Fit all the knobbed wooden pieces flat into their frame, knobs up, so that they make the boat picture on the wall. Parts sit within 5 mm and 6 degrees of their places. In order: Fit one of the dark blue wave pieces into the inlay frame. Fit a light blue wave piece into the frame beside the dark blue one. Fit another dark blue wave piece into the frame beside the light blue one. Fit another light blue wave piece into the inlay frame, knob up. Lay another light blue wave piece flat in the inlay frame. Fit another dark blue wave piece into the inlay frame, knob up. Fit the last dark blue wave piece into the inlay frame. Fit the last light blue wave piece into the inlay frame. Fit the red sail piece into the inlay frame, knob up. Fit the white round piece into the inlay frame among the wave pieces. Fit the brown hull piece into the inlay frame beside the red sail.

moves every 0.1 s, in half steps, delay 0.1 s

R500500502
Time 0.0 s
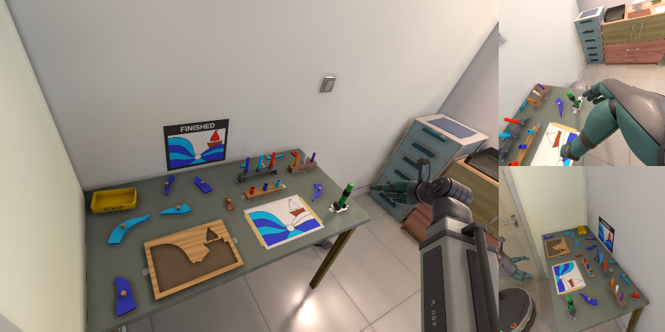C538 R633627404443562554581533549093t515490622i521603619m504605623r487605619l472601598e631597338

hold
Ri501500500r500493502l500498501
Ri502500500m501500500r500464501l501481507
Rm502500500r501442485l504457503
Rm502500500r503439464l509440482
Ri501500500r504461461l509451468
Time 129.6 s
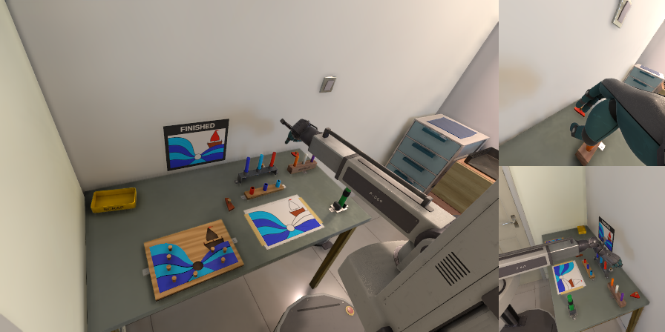C538 R578665525478591535562485577030t515525622i524570623m507570622r491531578l482532570e588624460

R550556573500538498500
R548568570500538498500
R546572570500538500500
R548574570500538500500
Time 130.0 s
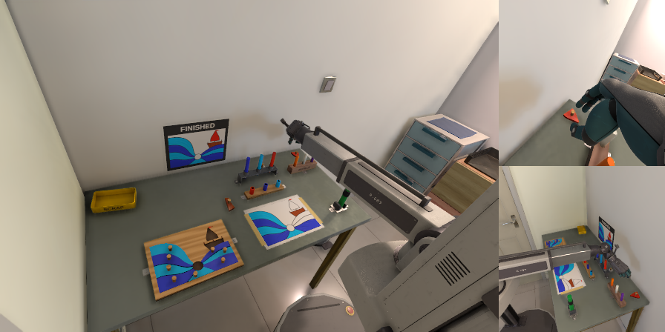C538 R588677540488591540581485557030t515525622i524570623m507570622r491531578l482532570e586633477

R548574568500536500500
R539568558500530500500
R530558545500524500500
R520540526500514500500
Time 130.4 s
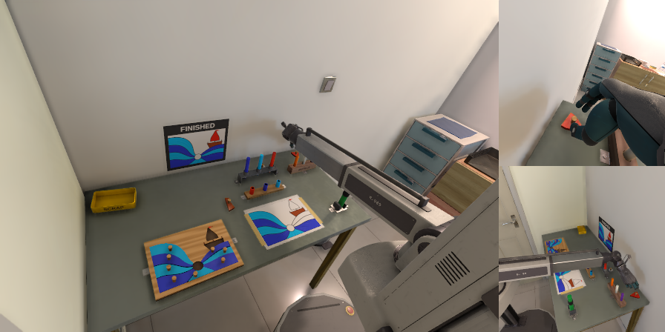C538 R597692554498591542592485537030t515525622i524570623m507570622r491531578l482532570e585647495

R509524511500506500500
R504510502
hold
hold
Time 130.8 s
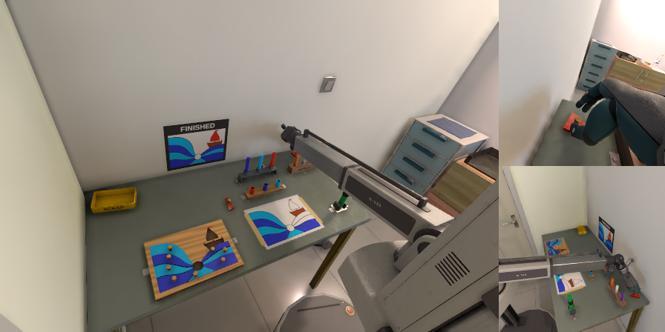C538 R599697556500591542594485532030t515525622i524570623m507570622r491531578l482532570e585652500

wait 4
R502500500
hold
hold
R506510501t500503500i500496500m500498500
R510520501t500505500i500495500m500496500
R512526503i500494500
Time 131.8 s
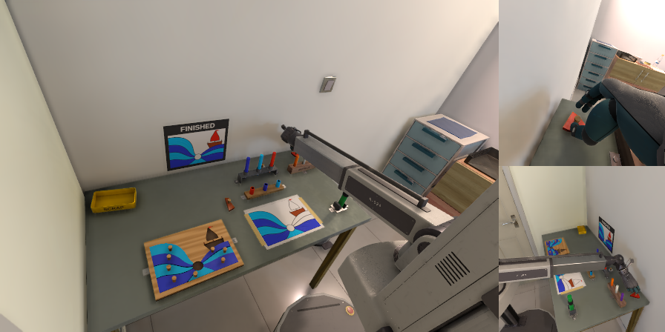C538 R600698556500591542594485532027t515526622i524568623m507569622r491531578l482532570e585653500

R512528503t500504500i500494499m500496500
R508524503t500504500i500494499m500496500
R506518503t500504500m500496500
R504510500t500504500m500496500
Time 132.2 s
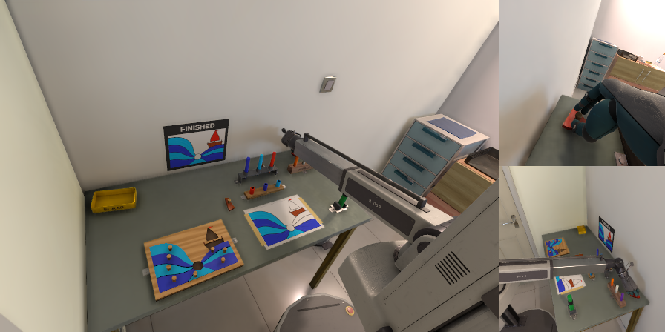C538 R601703556500591542593485532016t515531622i524560622m507564622r491531578l482532570e587658501

R502506500t500504500m500496500
Rt500504500m500496500
Rt500504500m500496500
Rt500504500m500496500
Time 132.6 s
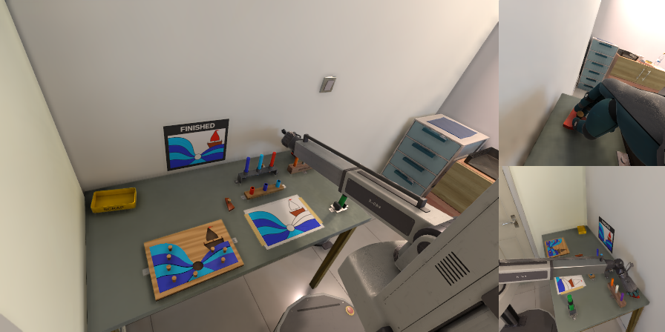C538 R601705556500591542593485532009t515535622i524559622m507559623r491531578l482532570e587659501

R502502500t500499500m500501500
hold
Rt500503499i499503501m499498500
Rt500506498i499502500m499496499r500499497l501499499
Rr500499496l501499497
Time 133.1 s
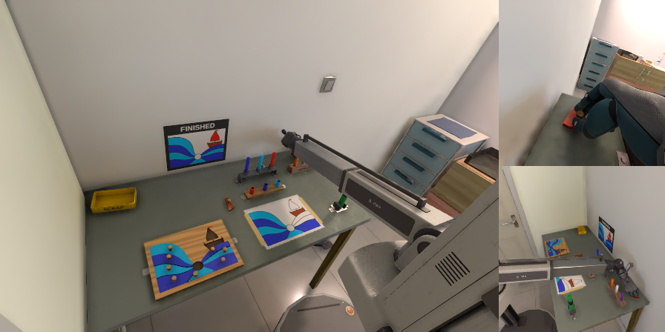C538 R601705556500591542593485532008t516536622i524561623m506559623r491531578l482532570e587660501

Rr500499496l501499496
R500500502502500500500r500499496
Rr500499496l501500497
R502500500500500500500r500499496
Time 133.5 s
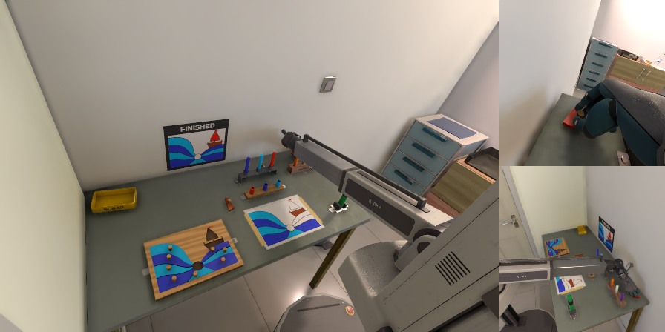C538 R601705556500591542593485532007t516538621i523562622m506558623r491530574l482531566e587660501

R502500500
hold
hold
Rr500500498l501499500
hold
hold
hold
Rl501500500
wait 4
R502488500
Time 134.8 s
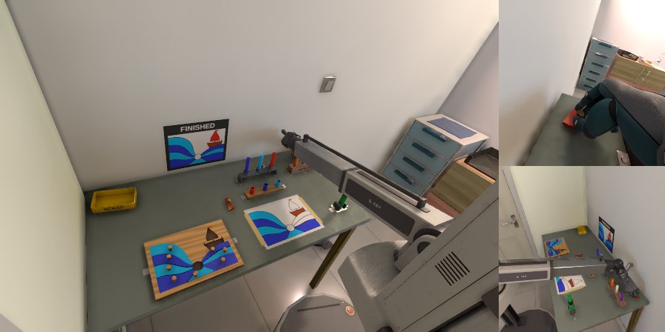C538 R601705556500591542593485532007t516538621i523562622m506558623r492529571l483530563e587660501

R502476500
R502462500
R502456502
R502468502
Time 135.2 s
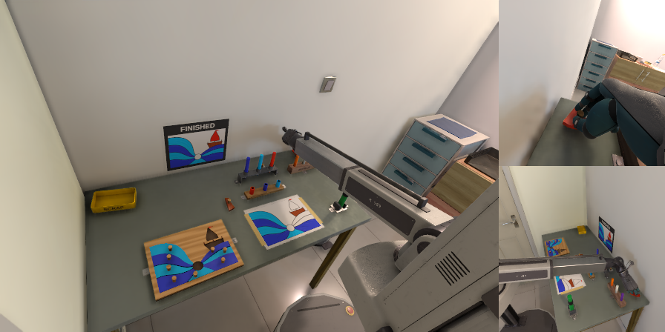C538 R601699556500591542593485532007t516538621i523562622m506558623r492529571l483530563e587656500

hold
hold
hold
R500486500
R498468496500498500500
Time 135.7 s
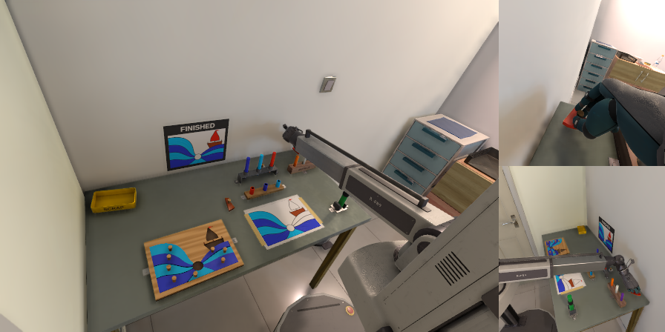C538 R601696556500591542593485532007t516538621i523562622m506558623r492529571l483530563e587652501

R489444483500490500500
R479426470500482500500
R468418453500474500500
R461418444500468500500
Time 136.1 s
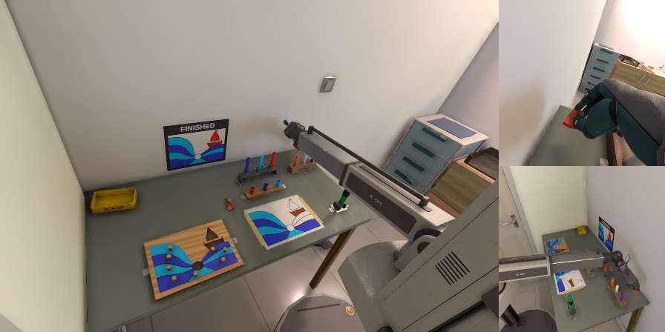C538 R599686553497591542591485538007t516538621i523562622m506558623r492529571l483530563e587643495

R459420440500464500500
R459422438500464500500
R455434438500464500500
R453450436500462502500
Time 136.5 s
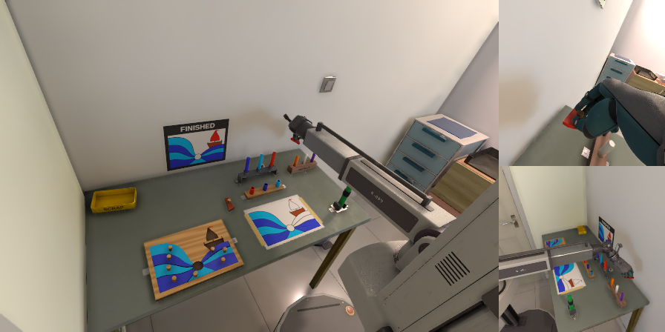C538 R590669540488591540579484559007t516538621i523562622m506558623r492529571l483530563e588628479

R455474436500462502500
R453490436500462502500
R453500438500462500500
R455502438498462500500
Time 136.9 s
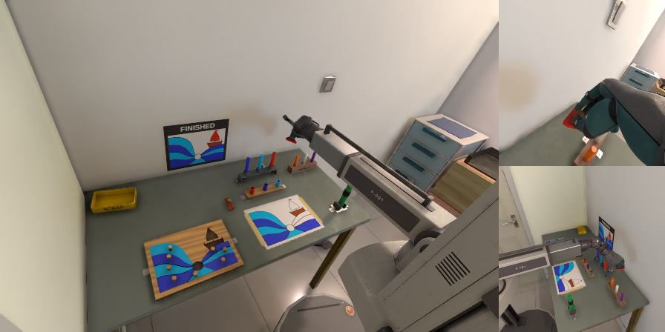C538 R579662526477591536560484579007t516538621i523562622m506558623r492529571l483530563e590622463

R455502436498462502500
R453500436500462502500
R453500438500462502500
R453500438498460502500
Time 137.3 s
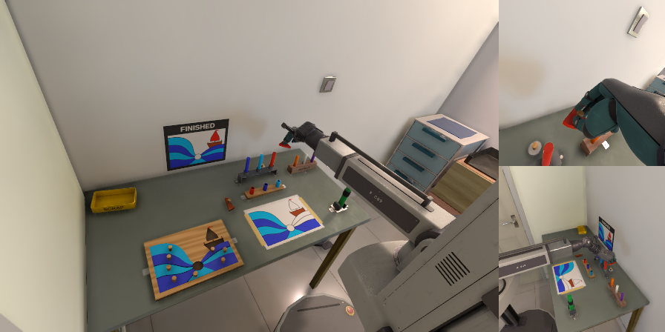C538 R568662512468591528536484592007t516538621i523562622m506558623r492529571l483530563e591622450

R453500438498460500500
R453502436500462500500
R453504438498462502500
R453506438498460502500
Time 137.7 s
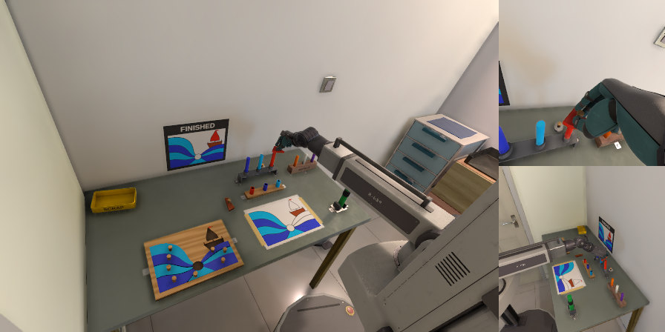C538 R558662498462591518509484598007t516538621i523562622m506558623r492529571l483530563e592622440

R451508438498460502500
R451510438498462502500
R453512438498462502500
R451514438498460502500
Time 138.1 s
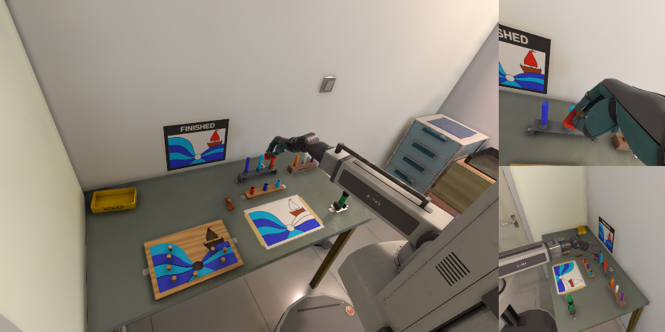C538 R547663484458591507481484597007t516538621i523562622m506558623r492529571l483530563e592624434

R451516438498460502500
R451520438498460500500
R451522438498462500500
R451524438498462502500
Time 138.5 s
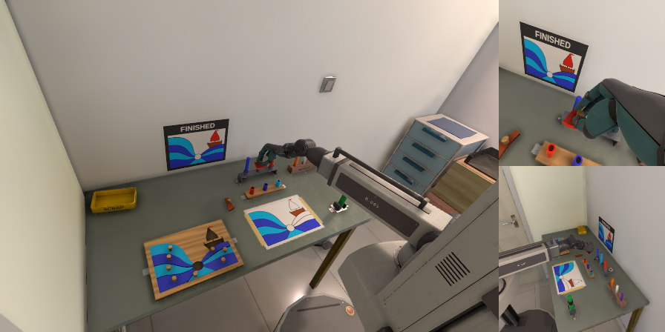C538 R537667469458591495455484588007t516538621i523562622m506558623r492529571l483530563e589626430

R449524437498460502500
R449526437498460502500
R449530437498460500500
R449532437498462500500
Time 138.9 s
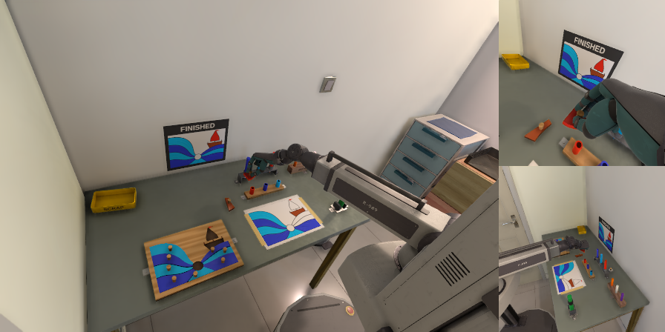C538 R526672455461591484433484572007t516538621i523562622m506558623r492529571l483530563e584630427

R451532438498462502500
R449532437498460502500
R449534437498460500500
R449536437498462500500
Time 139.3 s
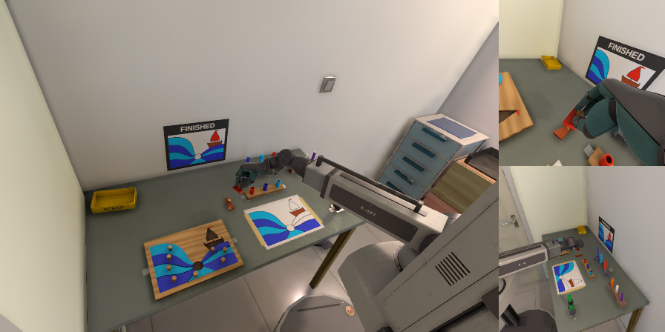C538 R515678441467591474415484551007t516538621i523562622m506558623r492529571l483530563e575636426

R449536435498462500500
R449536435498460500500
R451536440498462500500
R455534446498466502500
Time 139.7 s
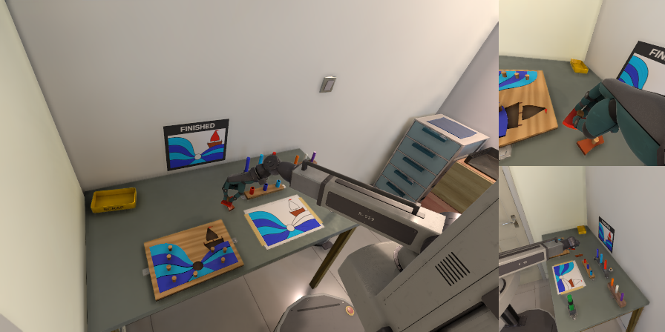C538 R505686427476591466405484525007t516538621i523562622m506558623r492529571l483530563e564642424

R465526459498474502500
R478518472498482500500
R491506487
hold
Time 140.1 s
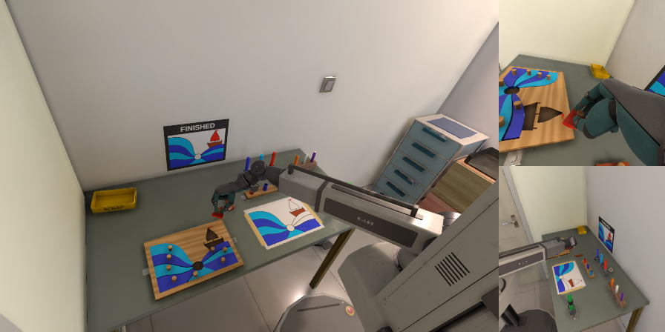C538 R497691417483591461401484506007t516538621i523562622m506558623r492529571l483530563e554647424

hold
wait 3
R502500504
hold
hold
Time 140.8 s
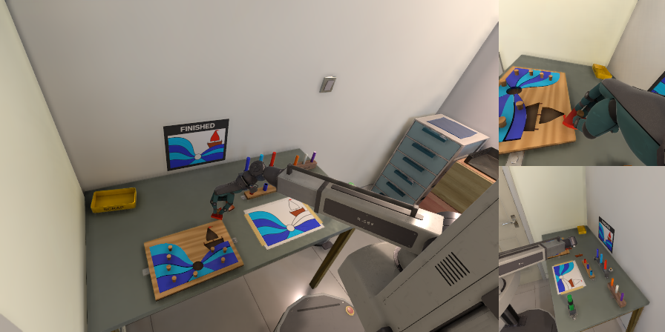C538 R497692417483591461401484506007t516538621i523562622m506558623r492529571l483530563e553647424

hold
B502496500
B507485500
B514471500
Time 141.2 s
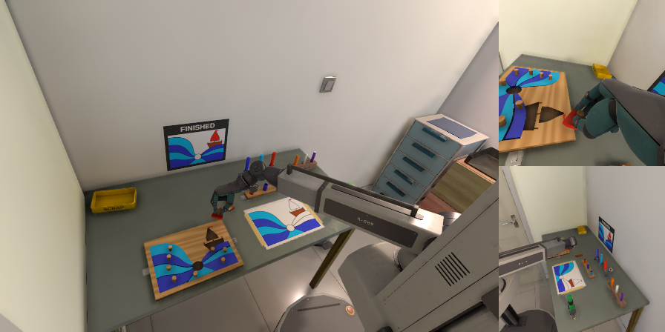C538 R498692417483591461401484506007t516538621i523562622m506558623r492529571l483530563e554647424

B520459500
B522454500
B521457501
B517466501
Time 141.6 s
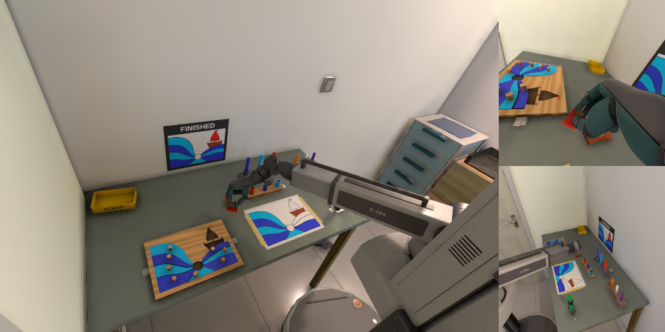C538 R514691429483590461401484506007t516538621i523562622m506558623r492529571l483530563e568647434

B510480500
hold
hold
hold
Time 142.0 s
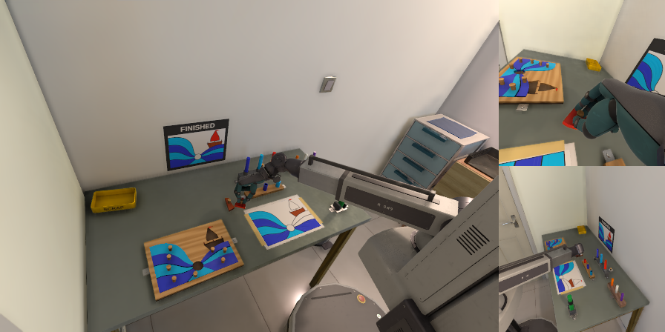C538 R520692433483590461401484506007t516538621i523562622m506558623r492529571l483530563e576647440

hold
hold
R495498494500494500500
R484500481500488500500
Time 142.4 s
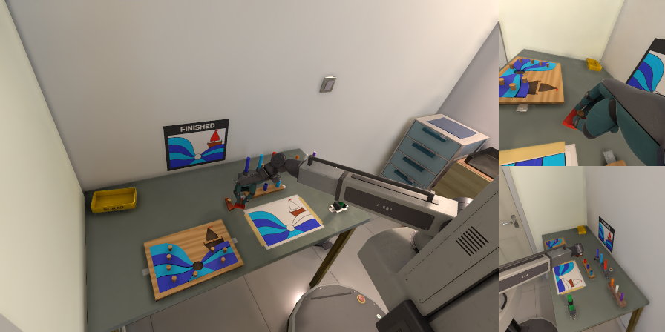C538 R519692433483591461401484505007t516538621i523562622m506558623r492529571l483530563e576647440

R469500461500476500500
R459498446500468500500
R451498438498462500500
R447498435498460502500
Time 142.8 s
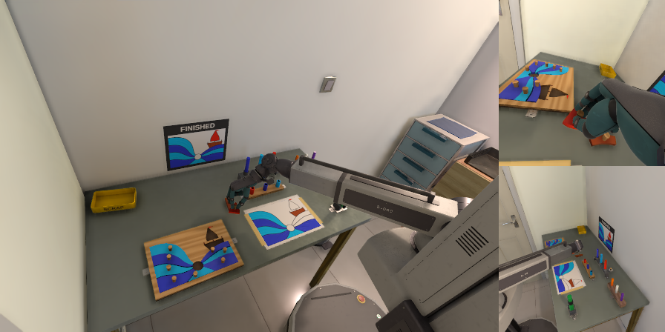C538 R512692424491591459402485487007t516538621i523562622m506558623r492529571l483530563e567647439

R445498435498460502500
R447498435500462502500
R447498435500462500500
R451498438498464500500
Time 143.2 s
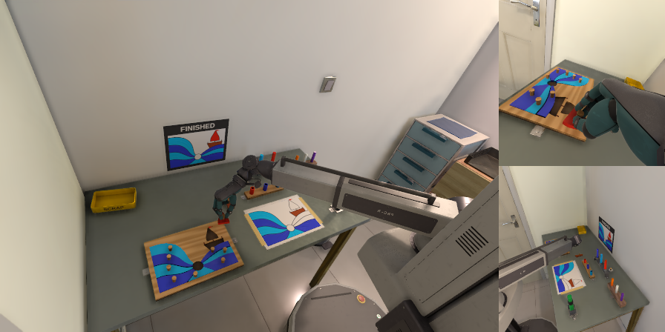C538 R501692409503591458410484459007t516538621i523562622m506558623r492529571l483530563e548648434

R460504448498470500500
R471514463498478502500
R485526483498488502500
R496536496
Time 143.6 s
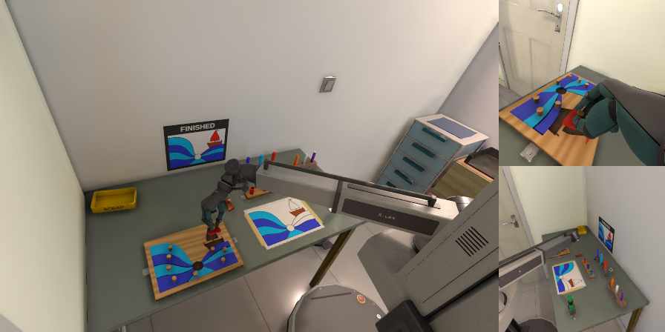C538 R493694399511590459420484442007t516538621i523562622m506558623r492529571l483530563e532649429

R500532500500500500500
R502522502
R502510502
hold
